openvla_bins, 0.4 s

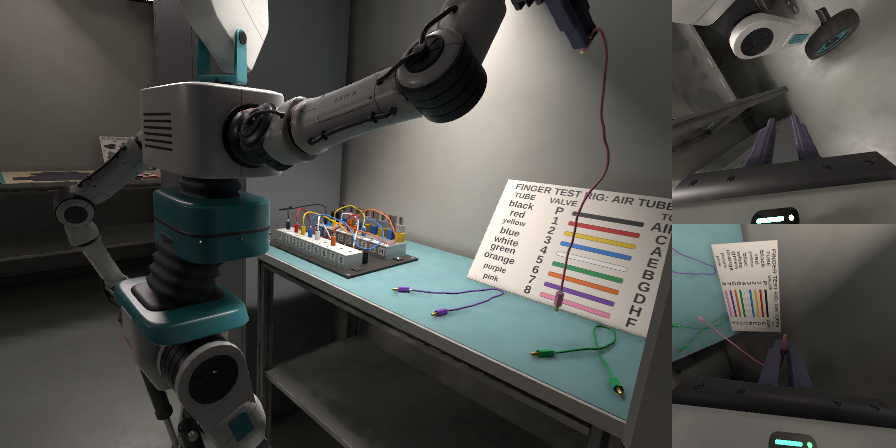R 408 -311 654, 69 54 49, 59 -81 6, 12. L -533 401 1282, 45 82 36, -85 52 -12, 30. Base. Camera 1207, 5 -98 -21

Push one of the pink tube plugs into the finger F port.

128 128 128 128 128 128 1 128 128 128 128 128 128 59 128 128 128
